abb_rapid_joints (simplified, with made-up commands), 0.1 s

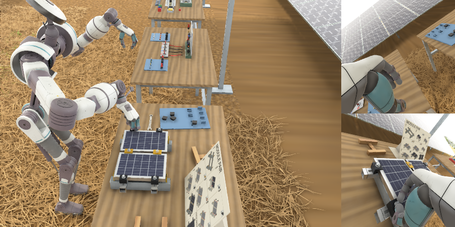R joints 106 59 -104 131 47 -99 125, 572 -273 116, 1 2 -100, 63 -77 -1, 0, tips 24 44 133, 27 71 135, 9 56 79. L joints 4 56 49 133 69 -97 14, 444 524 291, 0 1 -100, -100 0 0, 40, tips 21 -28 153, 33 -89 155, 9 -88 155. Torso joints 504. Base. Camera 808 -1739 1232, -1 83 -56, 100 3 2
T_ROB_R: MoveAbsJ [105.8,59.0,-103.9,130.9,46.7,-98.8,125.3], v10, fine, tool0;
T_ROB_R: g_MoveTo 0.0;
T_ROB_R: Set_thumb [23.7,43.8,132.8];
T_ROB_R: Set_index [27.0,71.2,135.4];
T_ROB_R: Set_middle [8.8,55.9,79.1];
T_ROB_L: MoveAbsJ [3.8,55.9,48.7,132.7,69.0,-96.7,14.3], v10, fine, tool0;
T_ROB_L: g_MoveTo 39.9;
T_ROB_L: Set_thumb [21.0,-28.1,153.2];
T_ROB_L: Set_index [33.4,-88.8,154.7];
T_ROB_L: Set_middle [8.6,-88.1,154.7];
Set_torso [503.9];
Set_base [0.0,0.0,0.0];

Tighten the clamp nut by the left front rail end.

T_ROB_R: MoveAbsJ [104.4,52.4,-101.0,124.7,59.4,-111.1,148.4], v300, fine, tool0;
T_ROB_R: g_MoveTo 0.5;
T_ROB_R: Set_thumb [25.8,55.1,127.5];
T_ROB_R: Set_index [29.1,60.5,129.9];
T_ROB_R: Set_middle [8.8,56.0,79.1];
T_ROB_L: MoveAbsJ [3.9,55.9,48.8,132.7,69.1,-96.7,14.4], v10, fine, tool0;
T_ROB_L: g_MoveTo 39.7;
T_ROB_L: Set_thumb [21.1,-28.2,153.2];
T_ROB_L: Set_index [33.4,-89.0,154.8];
Set_base [0.1,0.1,0.0];
